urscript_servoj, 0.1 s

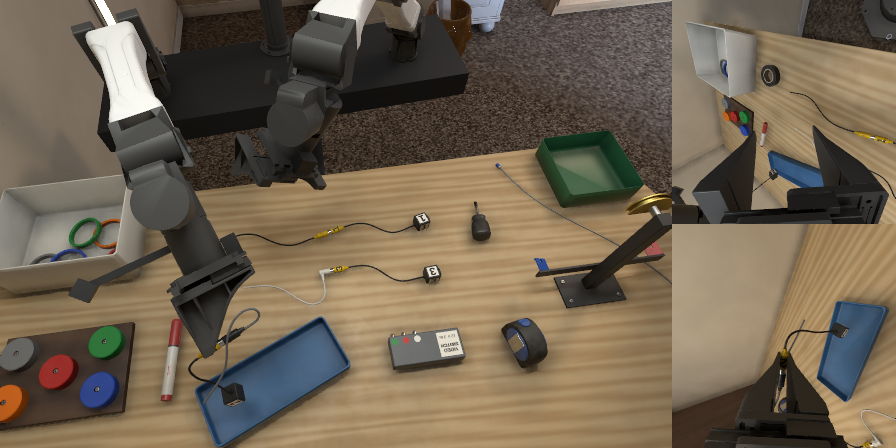R joints 14 57 37 30 86 -93, 743 -162 1017, 79 27 -55, -51 -19 -84, 10. L joints 33 44 52 55 66 55, 450 -79 981, 13 -58 -80, -22 77 -60, 75. Camera 913 -13 1532, -51 7 -85, 19 98 -3
servoj([0.2460, 0.9883, 0.6417, 0.5215, 1.5049, -1.6265]) # right
rq_move(221) # right
servoj([0.5805, 0.7720, 0.9119, 0.9631, 1.1440, 0.9604]) # left
rq_move(0) # left

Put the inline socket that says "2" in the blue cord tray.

servoj([0.2460, 1.0674, 0.5389, 0.5275, 1.5083, -1.6571]) # right
rq_move(238) # right
